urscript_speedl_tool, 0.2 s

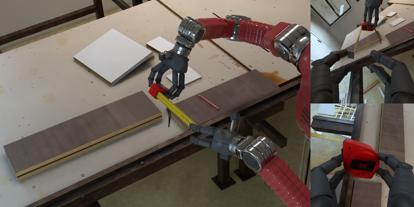R -74 1125 1436, -50 82 -29, -61 -9 79, 68, tips 18 -44 147, 18 40 147, -18 36 146, -18 -39 146. L 46 1084 1156, -62 31 73, 74 55 39, 49, tips 18 26 147, 18 -40 146, -18 -25 147, -18 25 147. Camera 1365, -6 64 77, 100 9 0

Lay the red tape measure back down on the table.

speedl(in_tool([0.000, 0.000, 0.000, 0.00, 0.00, 0.00]), a=5) # right
rq_move(148) # right
set_thumb([0.000, 0.000, 0.000]) # right
set_index([0.000, 0.000, 0.000]) # right
set_middle([0.000, 0.000, 0.000]) # right
set_ring([0.000, 0.000, 0.000]) # right
speedl(in_tool([0.003, 0.000, -0.075, 0.00, 0.00, 0.00]), a=5) # left
rq_move(123) # left
set_thumb([0.000, 0.020, -0.002]) # left
set_index([0.000, -0.026, -0.005]) # left
set_middle([0.000, -0.021, -0.004]) # left
set_ring([0.000, 0.021, -0.004]) # left
